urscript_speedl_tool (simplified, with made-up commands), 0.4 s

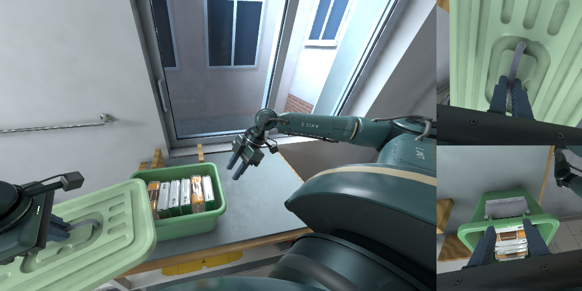R 52 371 363, -43 89 -15, 32 0 -95, 42. L -339 335 147, -12 97 21, 47 24 -85, 9. Base. Camera 608, 0 58 81, 100 0 0

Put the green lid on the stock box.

right: speedl(in_tool([0.042, 0.005, -0.021, 0.13, -0.11, 0.24]), a=5)
right: rq_move(157)
left: speedl(in_tool([0.267, -0.064, 0.038, 0.00, 0.10, 0.33]), a=5)
left: rq_move(255)
set_base([0.000, 0.000, 0.000])
